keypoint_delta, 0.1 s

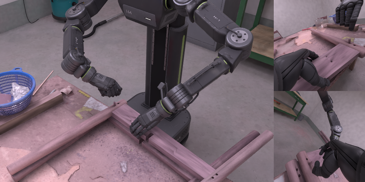R -93 726 875, 25 97 -6, 93 -26 -24, 11, tips 15 23 90, 14 57 92, 5 36 62, -9 34 55, -18 33 50. L 19 784 778, -23 91 35, 83 0 56, 66, tips 13 -2 104, 18 -82 106, 3 -79 105, -11 -77 102, -23 -78 90. Camera 836, 0 62 78, 100 0 0

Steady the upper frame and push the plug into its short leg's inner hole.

R500505493500499514499500512t500500500m500500500r500500500l500500500 L499501500489500493514500510t496481499i501507501m500505500r501503500l500500500
